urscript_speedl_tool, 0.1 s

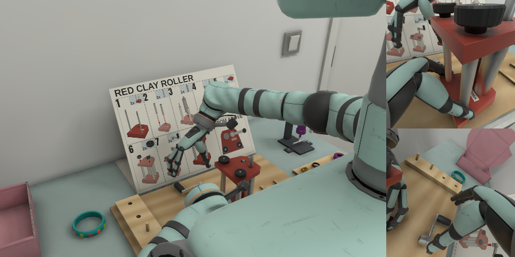R -7 531 750, 8 98 -19, -92 -1 -39, 81, tips 12 -11 103, 18 89 104, 3 90 105. L 88 578 664, 59 74 34, 51 -2 -86, 76, tips 15 5 104, 20 -81 107, 6 -84 107. Base. Camera 614, 0 48 88, 100 0 0

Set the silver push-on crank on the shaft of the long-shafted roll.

speedl(in_tool([-0.025, -0.007, 0.033, -0.01, 0.01, -0.16]), a=5) # right
rq_move(0) # right
set_thumb([0.000, 0.000, 0.000]) # right
set_index([0.000, 0.000, 0.000]) # right
set_middle([0.000, 0.000, 0.000]) # right
speedl(in_tool([0.000, 0.000, 0.000, 0.00, 0.00, 0.00]), a=5) # left
rq_move(63) # left
set_thumb([0.000, 0.000, 0.000]) # left
set_index([0.000, 0.000, 0.000]) # left
set_middle([0.000, 0.000, 0.000]) # left
set_base([0.000, 0.000, 0.00])
